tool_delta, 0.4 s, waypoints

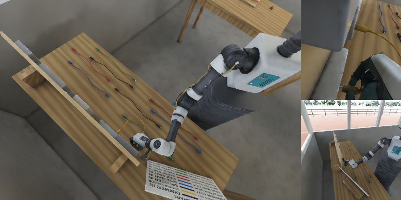R -3 936 73, -32 91 -28, -66 0 75, 2, tips 16 33 107, 19 55 109, 6 45 63, -10 43 56, -22 42 51. Base. Camera 1009, 10 92 38, 99 -11 0

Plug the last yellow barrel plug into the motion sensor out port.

R503499501499500502498t503522486i505477481m500500500r500500500l501500501 B500500500
